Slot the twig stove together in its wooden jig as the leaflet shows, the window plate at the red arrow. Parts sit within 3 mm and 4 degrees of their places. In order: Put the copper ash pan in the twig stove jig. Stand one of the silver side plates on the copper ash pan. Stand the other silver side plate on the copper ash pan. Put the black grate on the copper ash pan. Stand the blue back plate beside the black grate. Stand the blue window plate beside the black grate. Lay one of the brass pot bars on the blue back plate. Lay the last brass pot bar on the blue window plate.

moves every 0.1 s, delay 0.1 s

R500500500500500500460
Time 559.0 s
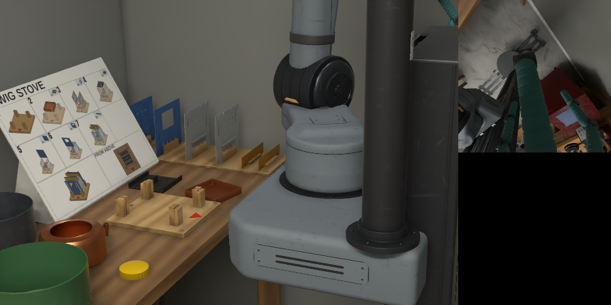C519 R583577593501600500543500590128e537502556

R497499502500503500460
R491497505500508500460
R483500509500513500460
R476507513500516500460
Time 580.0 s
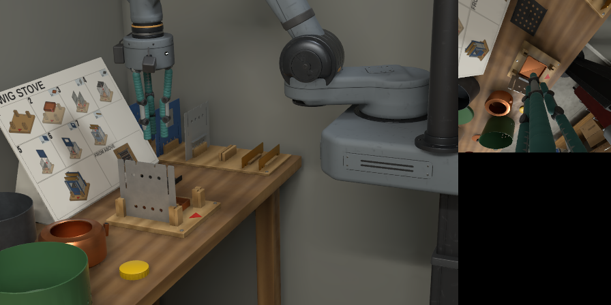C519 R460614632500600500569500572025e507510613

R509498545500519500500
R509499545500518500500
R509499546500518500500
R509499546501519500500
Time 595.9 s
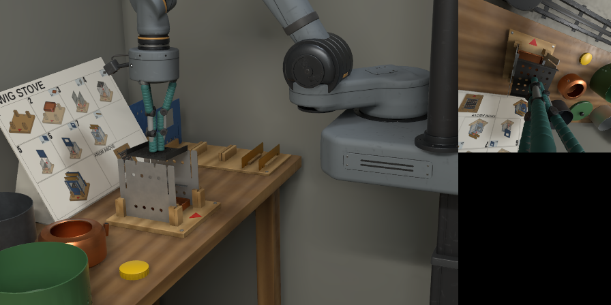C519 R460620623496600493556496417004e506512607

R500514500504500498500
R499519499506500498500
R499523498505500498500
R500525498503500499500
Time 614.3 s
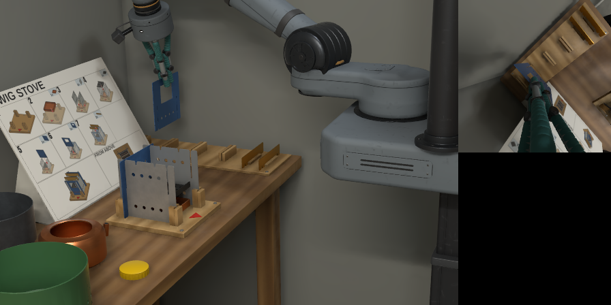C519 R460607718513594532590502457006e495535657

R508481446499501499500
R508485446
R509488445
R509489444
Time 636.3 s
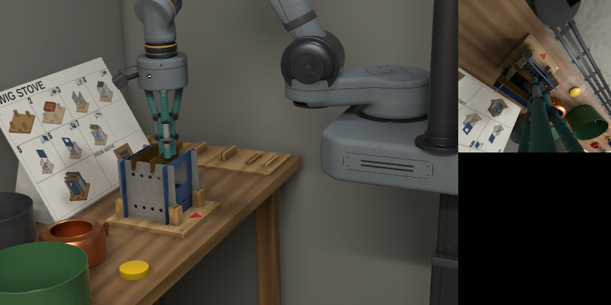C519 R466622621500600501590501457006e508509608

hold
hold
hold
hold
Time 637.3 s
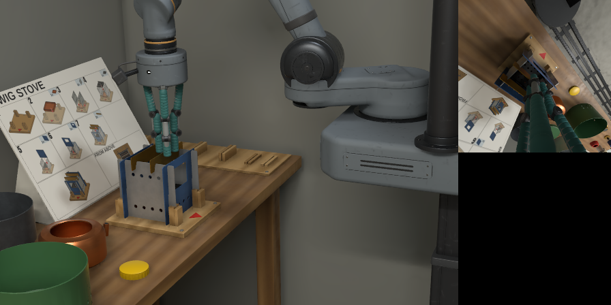C519 R466619621499600501590501457021e510508608

R516456493500500500540
R528464487500500500540
R540474482499500499540
R546482479499500499540
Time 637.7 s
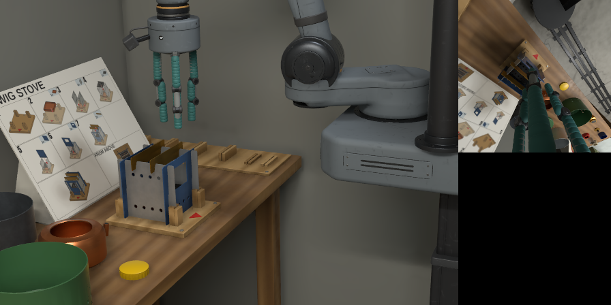C519 R475602617498600501590502457053e525503603

R546487479500500499540
R538491483500500498540
R527494488500500498540
R514497494500500498540
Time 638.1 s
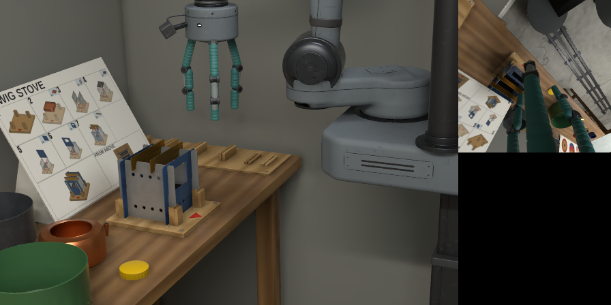C519 R492597609498600501590503457089e546502596

R505500498499500498534
hold
hold
hold
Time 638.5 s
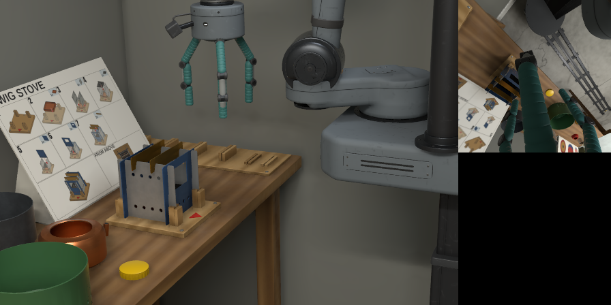C519 R494596608499600500590501457125e549502595

hold
hold
hold
hold
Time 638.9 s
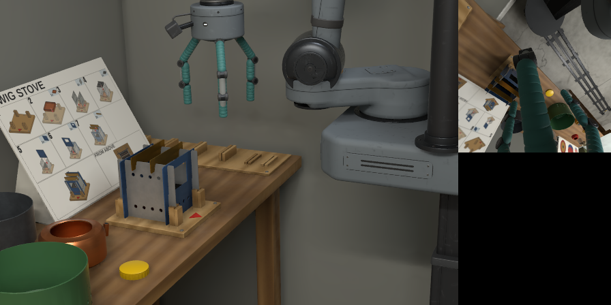C519 R495596608499600500590501457127e549502595

hold
hold
hold
hold
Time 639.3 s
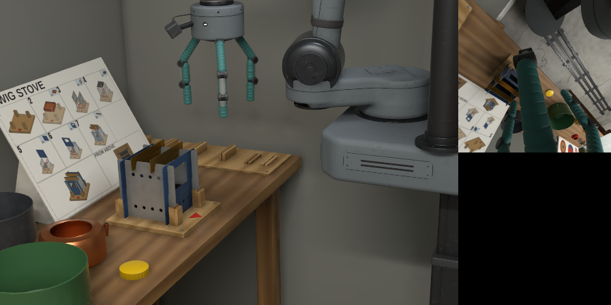C519 R495596608499600500590501457127e549502595

done
